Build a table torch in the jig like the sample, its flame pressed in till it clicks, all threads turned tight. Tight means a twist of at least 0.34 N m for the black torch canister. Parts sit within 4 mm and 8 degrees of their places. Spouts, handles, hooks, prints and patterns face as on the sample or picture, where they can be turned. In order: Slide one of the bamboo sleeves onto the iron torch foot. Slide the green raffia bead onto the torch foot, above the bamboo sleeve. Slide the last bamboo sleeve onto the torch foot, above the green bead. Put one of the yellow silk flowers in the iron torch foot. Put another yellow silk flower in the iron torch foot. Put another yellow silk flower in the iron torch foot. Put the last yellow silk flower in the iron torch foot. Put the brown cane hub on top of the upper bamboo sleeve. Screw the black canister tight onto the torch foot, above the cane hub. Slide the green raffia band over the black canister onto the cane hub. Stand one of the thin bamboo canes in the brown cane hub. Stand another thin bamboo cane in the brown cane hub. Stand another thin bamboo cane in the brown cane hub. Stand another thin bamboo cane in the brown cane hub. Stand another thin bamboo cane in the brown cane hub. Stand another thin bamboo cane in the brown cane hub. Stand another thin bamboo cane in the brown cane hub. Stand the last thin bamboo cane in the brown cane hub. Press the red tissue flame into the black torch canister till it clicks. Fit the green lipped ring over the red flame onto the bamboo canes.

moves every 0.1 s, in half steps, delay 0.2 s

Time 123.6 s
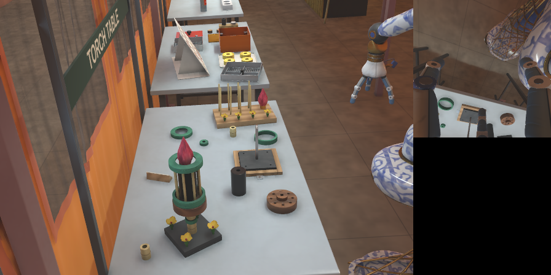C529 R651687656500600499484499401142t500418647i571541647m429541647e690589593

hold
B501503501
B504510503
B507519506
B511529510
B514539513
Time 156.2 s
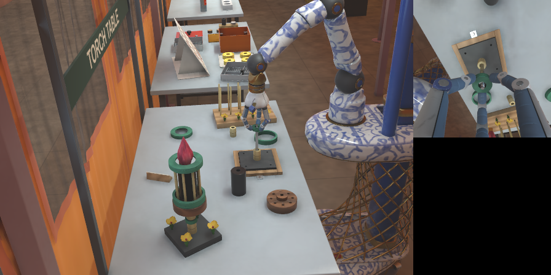C529 R539703635500600500431500572032t500478646i520512646m477514646e604595654

R499566497
R499556497
R499544497i488490494m515492494
R501530498
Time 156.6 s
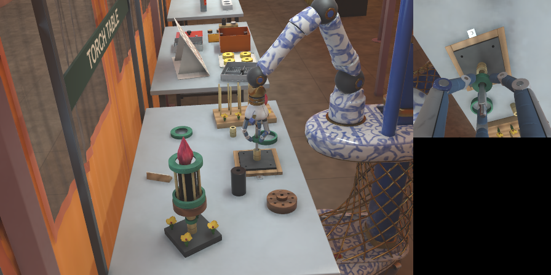C529 R539716635500600500431500572032t500479646i520512646m477514646e598599651

R501520498
hold
R500502500
hold
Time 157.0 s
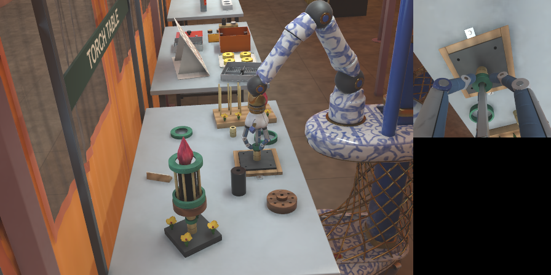C529 R539724634500600500431500572032t500479646i520512646m477514646e594602649

hold
Rt500505498i494495497m508496497
R500498500t500501500i499500500m500500501
Rt500499500i501500500m499500500
R500496500t500499500i501501500m499501500
Rt500498499i502501499m499501499
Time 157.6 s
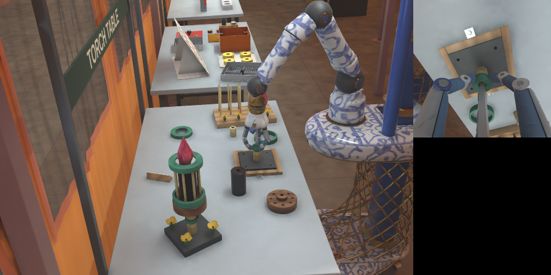C529 R539724634500600500431500572034t500477647i521513647m476514647e594602649

R500494500t500497500i502501500m498501500
R500488500t500490500i507504500m493504500
R500478500t500485500i511506500m488506500
R500460500t500484500i514507500m487507500
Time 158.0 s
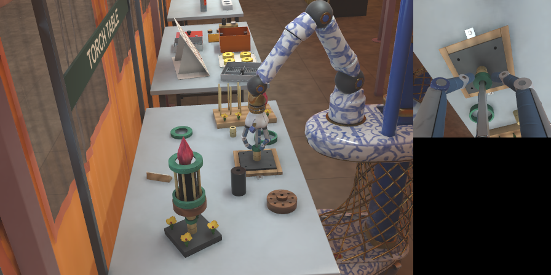C529 R539723634500600500431500572039t500474646i523514646m474515647e594601649

R500440500m492504500
R500418500m497502500
R500406504t500498500
R498410511i501501500
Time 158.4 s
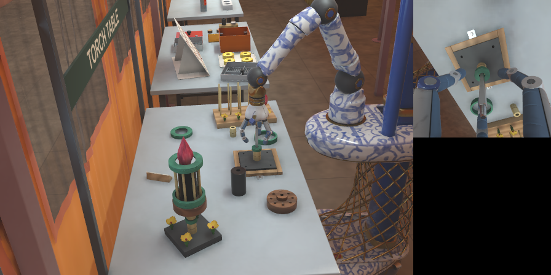C529 R539713634500600500431500572069t500458646i537521647m462522647e599598651

R495422523
R486448545
R478478566
R473506577501502498500
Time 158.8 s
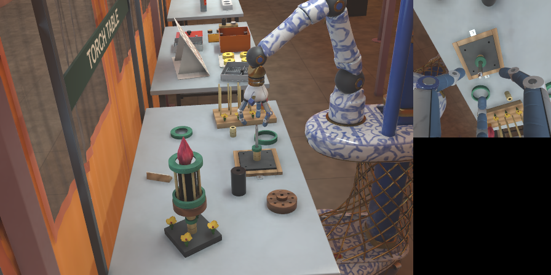C529 R538695637499600500430500572071t500457646i538522647m462522647e607594657

R475526578
R474540580
R473550585
R472556586
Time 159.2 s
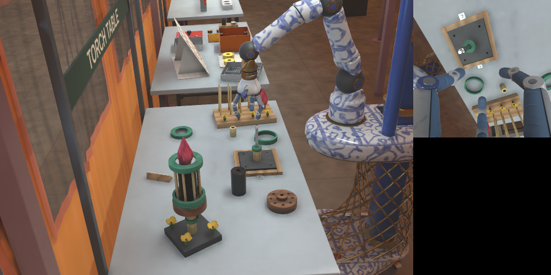C529 R533697653500600500431500572071t500456646i538522647m462522647e605594660

R472556586500502500500
R472554584
R472554584
R473554585
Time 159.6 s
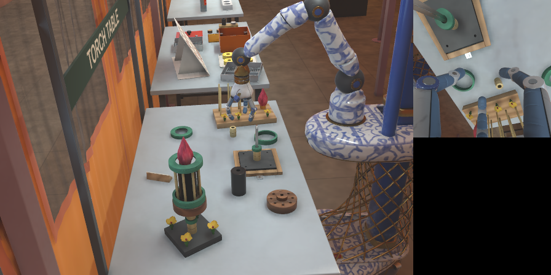C529 R526709671501600499432501573071t500456646i538522647m462522647e594599662

R473552582
R476546572502502501500
R483538558
R487526539
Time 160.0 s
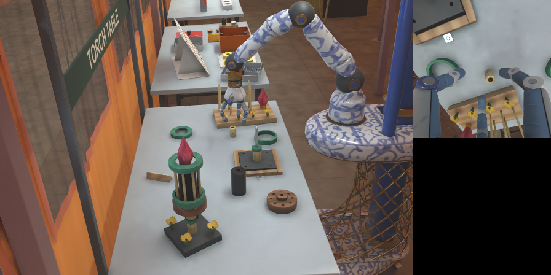C529 R521720689501600499432501573071t500456646i538522647m462522647e583606668

R491514525
R497506512
hold
hold
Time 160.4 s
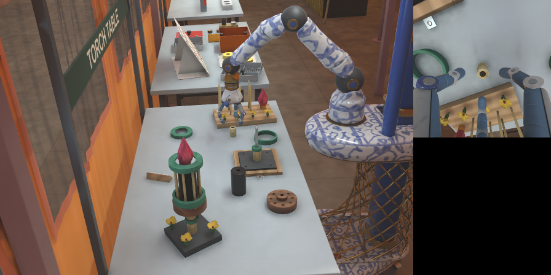C529 R518725696500600500432500574071t500456646i538522647m462522647e577610673

hold
R499510497t500505500i496498500m504497500
R498522496
R497538498t500505500i496498500m504497500
R498546499t500505500i496498500m505497500
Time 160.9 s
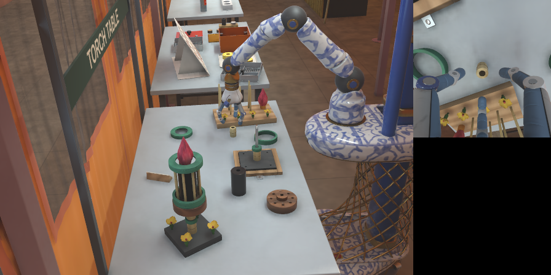C529 R518726696500600500432500574070t500457646i537521647m462522647e577611673

R498540499t500505500i496497500m505498500
R498528499t500505500i496497500m505498500
R501514498t500505500i496497500m505497500
Rt500505500i496498500m505497500
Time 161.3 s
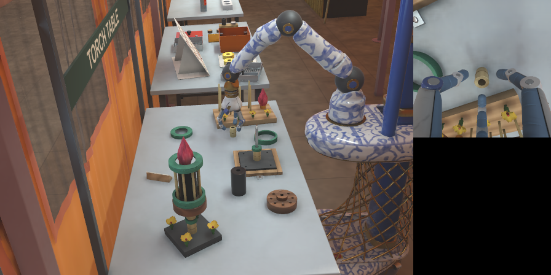C529 R518734696500600500432500574057t500464647i532519647m468518647e572615673

Rt500505500i496498500m505497500
Rt500505500i496498500m505497500
Rt500505500i496498500m505497500
Rt500505500i496498500m505497500
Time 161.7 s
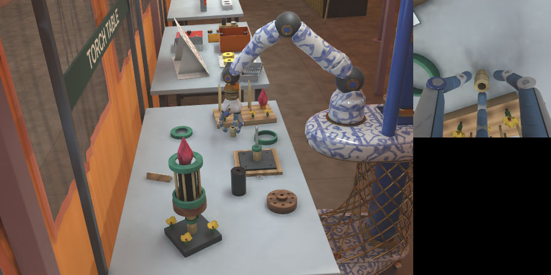C529 R518736696500600500432500574045t500471646i528516647m474515647e572616674

Rt500505500i496498500m505497500
Rt500505500i496498500m505497500
Rt500505500i496498500m505497500
Rt500505500i496498500m505497500
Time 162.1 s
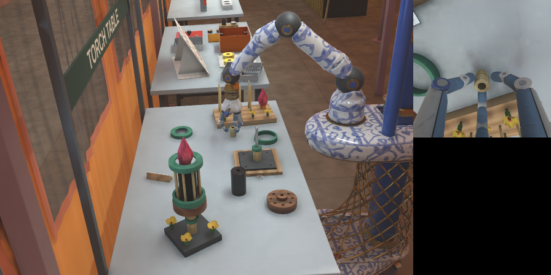C529 R518736696500600500432500574033t500477646i523513647m480512647e572616674

Rt500499500i496497500m501499499
Rt500499500i496497500
Rt500505498i497498498m506496497
Rt500510496i493497496m511494495
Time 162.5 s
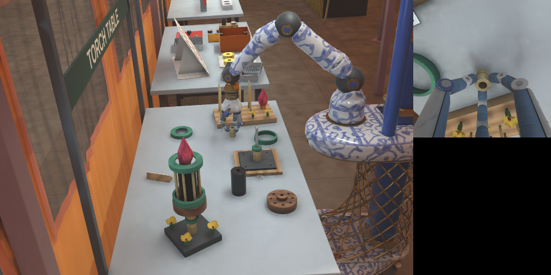C529 R518736696500600500432500574025t500480647i520511647m483511648e572616674

R500494500t500511496i492496496m512493495
R499486502
R500474500
R500464500t500508497m510492495
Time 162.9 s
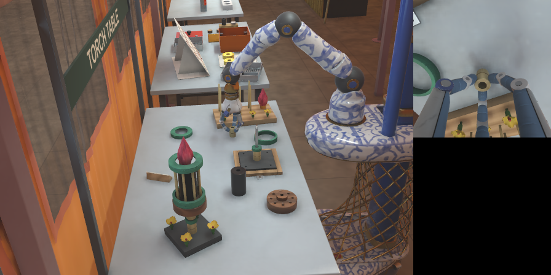C529 R518736696500600500432500574023t500481646i518511646m484510646e572616674

R502452501i491495496
R502448501
R500458500
R500474500
